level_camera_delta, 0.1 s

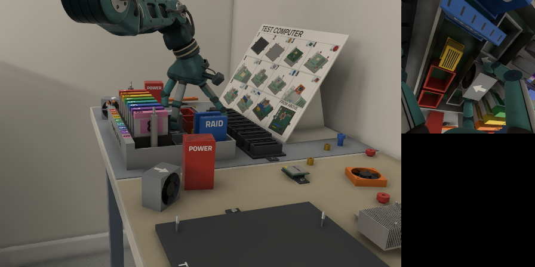R -42 274 934, -16 98 -6, -93 -17 -32, 115, tips 0 -116 131, 36 21 154, -35 20 154. Base. Camera 331, 1 32 95, 100 -3 0

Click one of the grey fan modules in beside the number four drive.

R498498499500500499485t500500501i481489495m516490496
